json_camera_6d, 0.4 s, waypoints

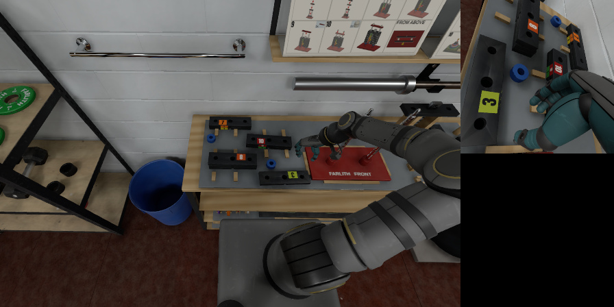R 285 11 779, 14 65 75, -81 -36 46, 36, tips 13 15 105, 18 64 106, 4 63 105. Base. Head 0 57. Camera 787, 0 -54 -84
{"arm": {"position": [0.285, 0.011, 0.779], "rotation": [-0.563, 0.673, -0.479, -0.815, -0.356, 0.458], "gripper": 0.036, "thumb": [0.013, 0.015, 0.105], "index": [0.018, 0.064, 0.106], "middle": [0.004, 0.063, 0.105]}, "base": [0.000, 0.000, 0.000], "head": [0.001, 0.998]}

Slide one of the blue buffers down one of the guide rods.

{"arm": {"position": [0.199, -0.015, 0.822], "rotation": [-0.351, 0.353, -0.868, -0.917, -0.317, 0.242], "gripper": 0.036, "thumb": [0.013, 0.014, 0.105], "index": [0.019, 0.063, 0.106], "middle": [0.004, 0.064, 0.105]}, "base": [0.000, 0.000, 0.000], "head": [0.001, 0.998]}
